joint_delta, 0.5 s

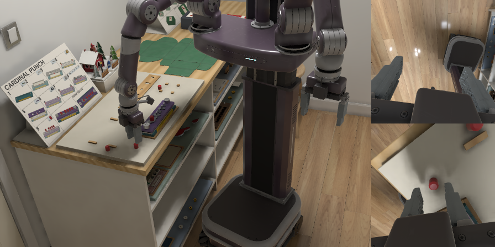R joints 9 58 31 74 0 18 -1, 469 -252 69, 0 0 -100, -15 -99 0, 37. L joints 38 21 14 103 0 42 -38, 364 425 340, 0 0 -100, 0 -100 0, 94. Torso joints 860. Base. Camera 1393 782 1048, -63 -53 -56, -60 80 -7

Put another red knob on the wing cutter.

R501556495458499491500493 B500500500
